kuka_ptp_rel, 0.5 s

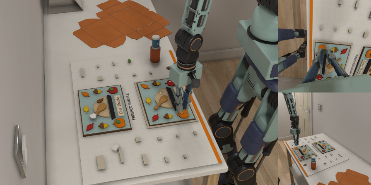R joints -14 36 4 131 -8 13 -86, 366 106 72, 0 0 -100, 93 36 0, 14. Torso joints 439. Base. Camera 711 1060 1018, -14 -74 -66, -98 20 -1

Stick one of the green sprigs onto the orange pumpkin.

PTP_REL {A1 0.73, A2 1.74, A3 -0.63, A4 0.87, A5 -1.97, A6 -2.51, A7 -1.86}
GRIP(8.4)
